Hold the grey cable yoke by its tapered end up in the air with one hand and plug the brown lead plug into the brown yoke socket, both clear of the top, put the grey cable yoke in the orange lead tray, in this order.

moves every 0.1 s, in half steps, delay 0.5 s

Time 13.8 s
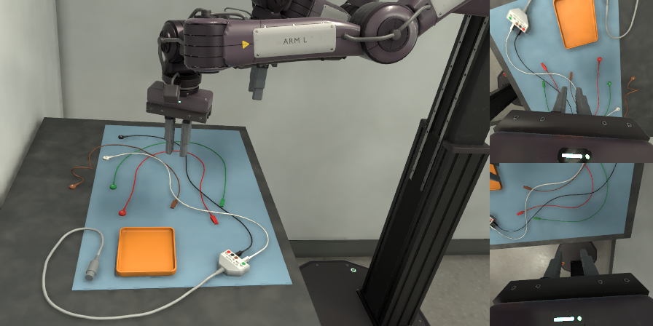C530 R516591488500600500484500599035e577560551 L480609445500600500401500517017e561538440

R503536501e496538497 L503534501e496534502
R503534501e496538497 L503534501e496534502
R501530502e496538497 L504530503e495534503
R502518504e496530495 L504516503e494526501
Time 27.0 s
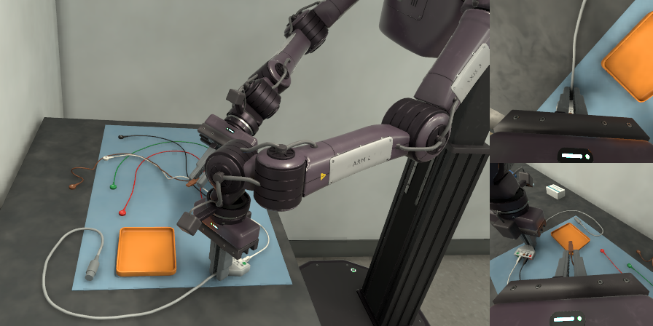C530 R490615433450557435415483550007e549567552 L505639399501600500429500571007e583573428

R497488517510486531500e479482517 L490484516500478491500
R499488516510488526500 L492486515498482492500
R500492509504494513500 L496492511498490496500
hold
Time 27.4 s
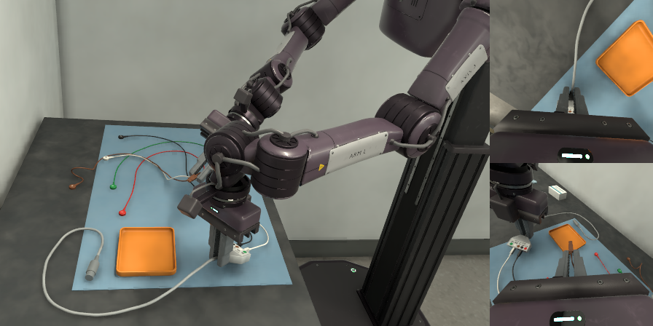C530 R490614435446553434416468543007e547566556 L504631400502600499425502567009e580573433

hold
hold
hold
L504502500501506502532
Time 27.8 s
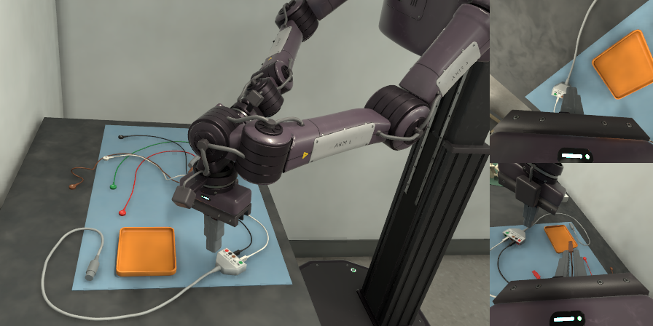C530 R489611439443546432421447531007e543562561 L502628404509600500416507554000e575571435

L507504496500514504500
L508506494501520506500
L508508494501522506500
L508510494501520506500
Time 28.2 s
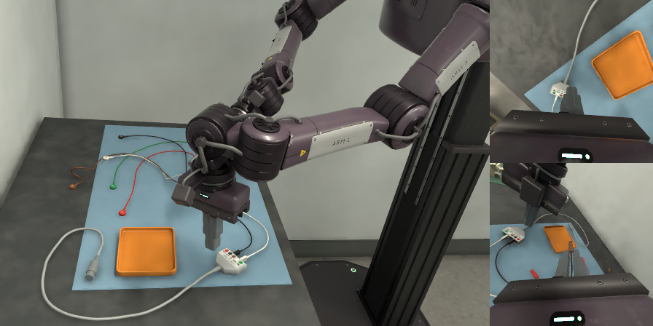C530 R489611439442545432421446530007e543562561 L501628404509600500415508553000e575571435

L508510494501520506500
L508518494501518506500
L506528495501514506500
L505530497499508503500
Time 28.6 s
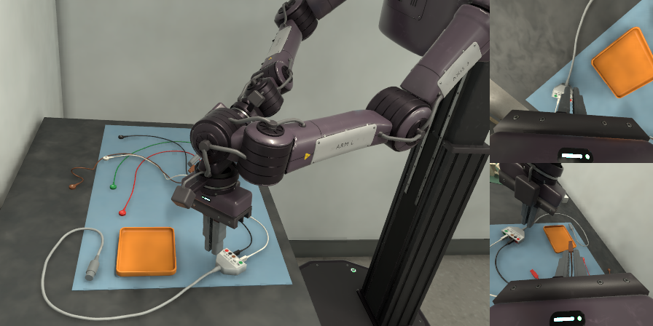C530 R489611439442546432421446531007e543562561 L502629403506600500420505560012e577572435

L503524501
L502516504
L502508504
hold
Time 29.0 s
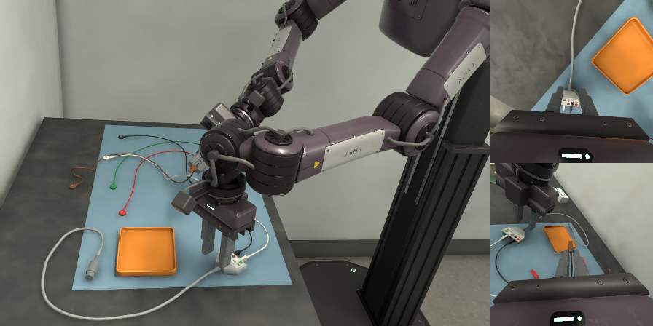C530 R489611439443546432421446531007e543562561 L503633401501600500430501572032e580572432

L503498501
L504498503501500502468
hold
hold
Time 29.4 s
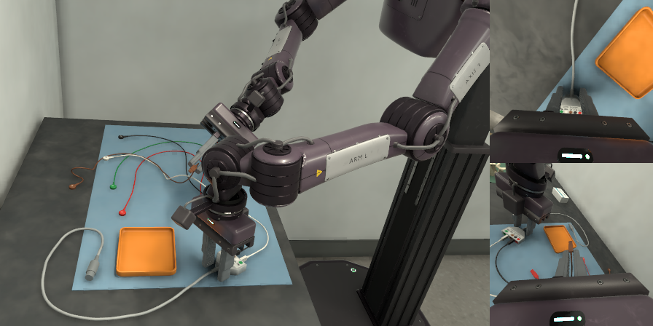C530 R489611439442546432421446530007e543562561 L504639400500600499433501574032e582572429

hold
hold
hold
hold
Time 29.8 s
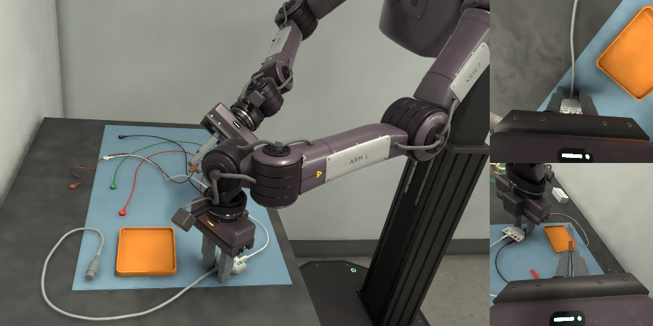C530 R489611439442546432421446531007e543562561 L504640400500600500433500574032e582573428

hold
R500492509503494512500 L496464506500492496500
R497488517510490524500 L493434512499484494500
R497486521510488529500 L487442520497476490500
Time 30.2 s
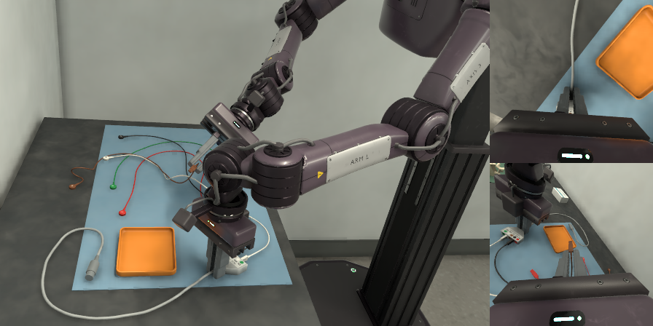C530 R489611439442546432421446531007e543562561 L504640400500600500433500574007e582573428

R497488521509486527500 L487466524498468487500
R497488517509486527500 L487476524498464487500
R499488516510488529500 L486478522497466488500
R500488513510488529500 L485478523497466488500
R501490511510488526500 L485478523498466487500
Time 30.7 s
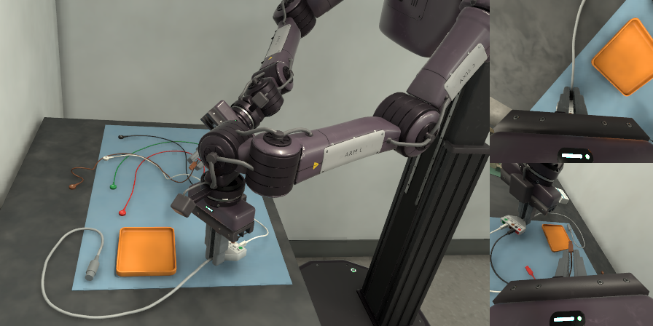C530 R488610441441542431427436524007e542561563 L502631402503600500427502568007e579572432

R500494504510488526500 L485478525498466487500
R502500495509488527500 L485476525497466488500
R505508482510486529500 L487476524497466488500
R507514472511488528500e499496456 L487478524499466489500
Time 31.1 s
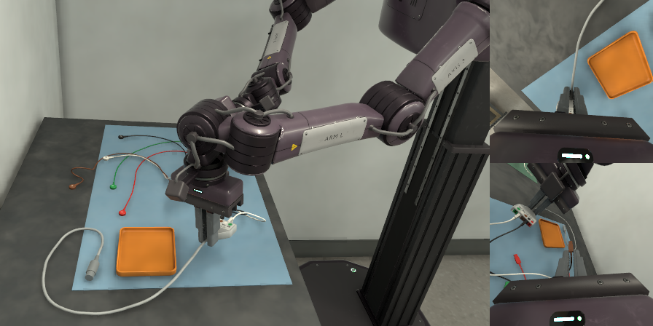C530 R487607444440534428440421512007e539558567 L499627406513599500412511547007e573570436

R507514470509490522500 L490482520500472491500
R506510475506492517500 L493486517498478492500
R505506488 L496490511498488496500
hold
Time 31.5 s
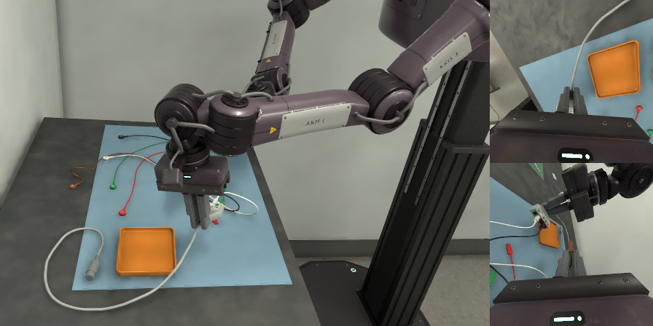C530 R487607444441528424457410500007e538556566 L495622411522597503405521522007e567565437

hold
L504496503500500500500
R503500501
R504510500501502502500
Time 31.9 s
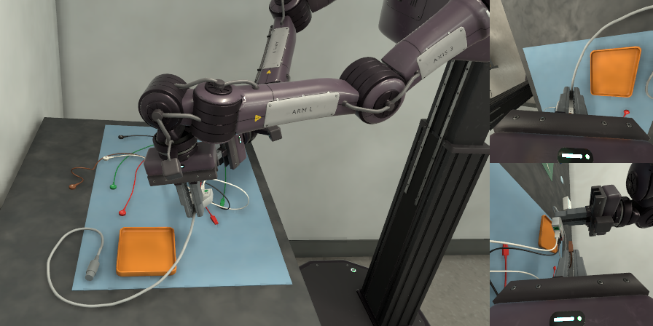C530 R488610437442523422472404492007e538556558 L492619415528596507404528503007e562561437

R508520498504504503500 L502498504
R511522495
R508516494
R505510493
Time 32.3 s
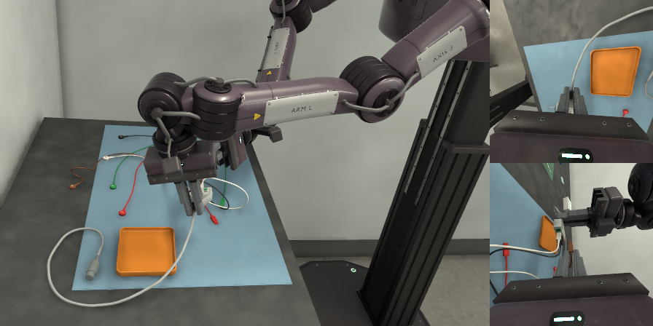C530 R488610437442523422472404492007e538556557 L492619415528596507404528502007e562561438

R503504492
R502500495
L504496503
hold
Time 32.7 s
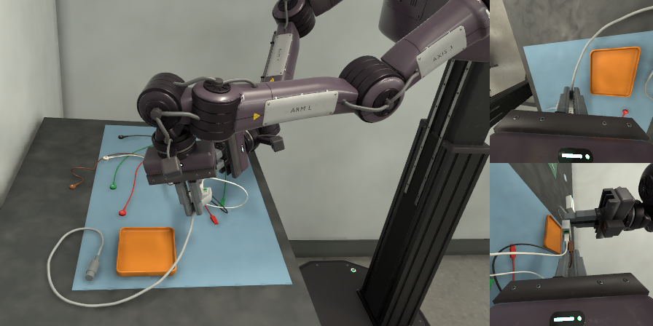C530 R489615436441524423473404491007e540558555 L492619415528596507404528502007e562560437

hold
hold
hold
R503496501
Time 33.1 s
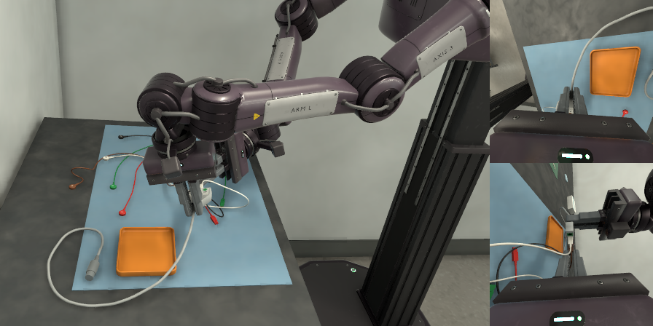C530 R490616434441524423473404491007e542559552 L492619415528596507404528502007e562560437

R503496501497500499500
R502496499
R501498497
R503498496
R503498496
R502498495
